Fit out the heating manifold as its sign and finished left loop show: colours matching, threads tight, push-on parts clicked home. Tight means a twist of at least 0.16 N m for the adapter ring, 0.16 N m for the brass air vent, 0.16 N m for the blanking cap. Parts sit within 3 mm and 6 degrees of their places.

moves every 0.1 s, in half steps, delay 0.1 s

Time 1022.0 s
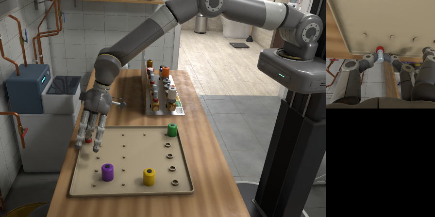C528 R440656487472595490516494402011t500482675i530613666m500516678r470614666e540537514

R542448527i500492505r500492505e524420511
R563448542i500492505r500493504
R574452553i500492504r500493504
R579458556499502498500i500493503
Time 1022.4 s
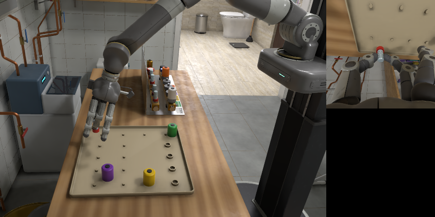C528 R449646493471595490516494402011t500482675i530603672m500516678r470605672e545520517

R581460555i500494503r500496502
R581462553
R579464556r500498501
R580464557
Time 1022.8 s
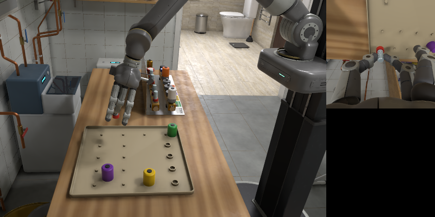C528 R466637505471595490516494401011t500482675i530596676m500516678r470599675e555502526

R580464557r500498501
R580466559501502498500
R577468562
R573470568
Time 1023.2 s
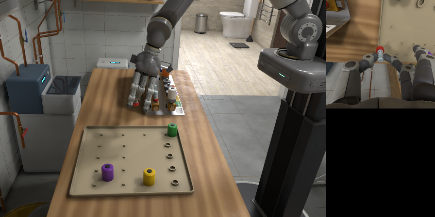C528 R484629518471595490515494401011t500482675i530595676m500516678r470597676e567488535

R567474576
R558476583
R547482588e544480549
R537490595499502498500e534488552
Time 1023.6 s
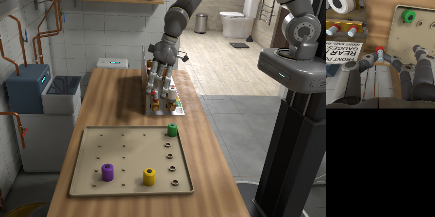C528 R498623534471595491515495401011t500482675i530595676m500516678r470597676e579479545

R524498599e521498556
R508506604e510508560
R498514603e499518561
R487518602500502500500e493526561
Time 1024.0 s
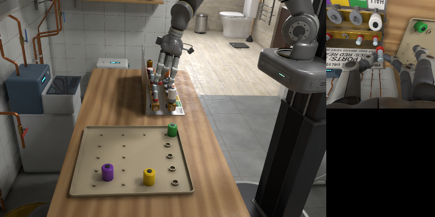C528 R504622556472595491514494401011t500482675i530595676m500516678r470597676e585479558

R484524599e487532560
R481532598e482538560
R482540587e479542556
R484548572e477544549
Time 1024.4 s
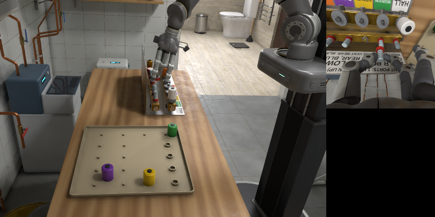C528 R501628578472596490513494401011t500482675i530595676m500516678r470597676e582486572

R486546550
R491540526
R495526510
R499510502501502502500
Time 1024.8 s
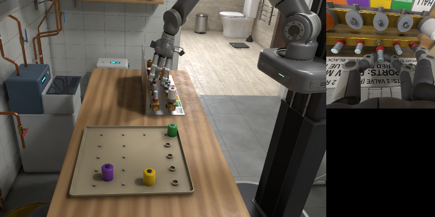C528 R498638590472596490513494401011t500482675i530595676m500516678r470597676e577495580

hold
hold
R499500498
hold
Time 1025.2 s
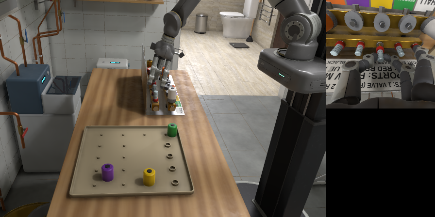C528 R498639590471595491513494401011t500482675i530595676m500516678r470597676e577495581

hold
hold
R499500498
hold
hold
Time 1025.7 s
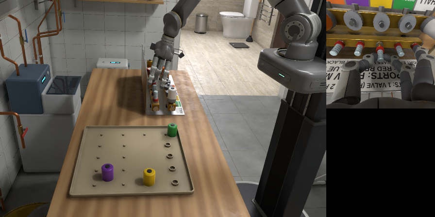C528 R497639590471595491513494401011t500482675i530595676m500516678r470597676e577495581

hold
R500502500
R501508502
R501510502
R501510502499500498500
R498510501
